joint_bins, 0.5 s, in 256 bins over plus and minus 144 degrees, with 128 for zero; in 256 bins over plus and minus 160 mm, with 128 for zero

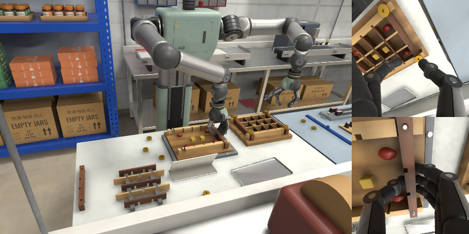R joints 87 2 -112 103 -64 -9 99, 379 75 54, 0 10 -99, 0 99 10, 12, tips 0 -16 144, 23 14 146, 0 14 147, -23 14 147. L joints 133 85 -138 120 -83 0 -5, 378 455 171, 0 0 -100, 62 78 0, 28, tips 0 24 145, 23 -101 131, 0 -22 147, -23 -103 129. Torso joints 783. Base. Camera 1252 -458 713, -81 29 -50, 31 95 4

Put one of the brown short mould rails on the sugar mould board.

128 128 128 128 128 128 128 22 128 112 136 128 136 131 128 137 132 128 137 132 128 128 128 128 128 128 128 57 128 128 128 128 128 128 128 128 128 128 128 128 128 128 128 128
